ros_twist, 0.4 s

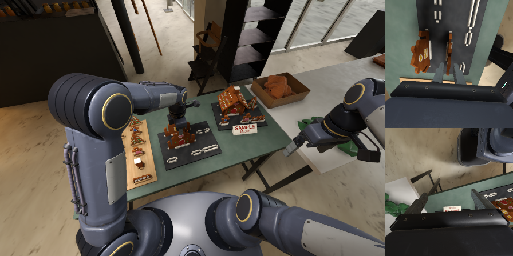R 215 -394 1119, 0 0 -100, 0 100 0, 110. L 457 2 963, 0 0 -100, -98 -20 0, 22. Base. Camera 45 -10 1537, 59 -7 -81, -12 -99 0

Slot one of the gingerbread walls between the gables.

right_twist: {linear: {x: 0.000, y: 0.000, z: 0.000}, angular: {x: 0.00, y: 0.00, z: 0.00}}
right_gripper: {position: 0.110}
left_twist: {linear: {x: -0.035, y: 0.095, z: 0.077}, angular: {x: 0.00, y: 0.00, z: 0.00}}
left_gripper: {position: 0.026}
cmd_vel: {linear: {x: 0.000, y: 0.000}, angular: {z: 0.000}}
